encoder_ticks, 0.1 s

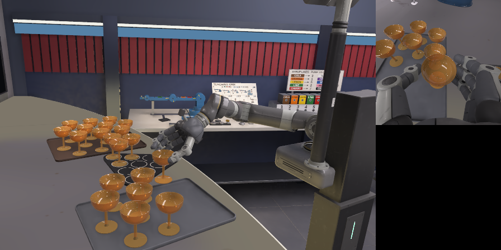R joints -19 92 105 113 80 -71 -29, 167 695 154, -8 82 -57, 100 10 0, 78, tips 0 -51 176, 30 44 178, 0 51 178, -30 45 178. Torso joints 778. Base. Camera -777 1115 575, 84 -45 -29, -46 -88 3
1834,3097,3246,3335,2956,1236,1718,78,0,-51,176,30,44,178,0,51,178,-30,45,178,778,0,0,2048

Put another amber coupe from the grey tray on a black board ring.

1825,3046,3259,3298,2968,1190,1798,63,0,-47,176,30,45,178,0,45,177,-30,44,178,771,0,0,2048
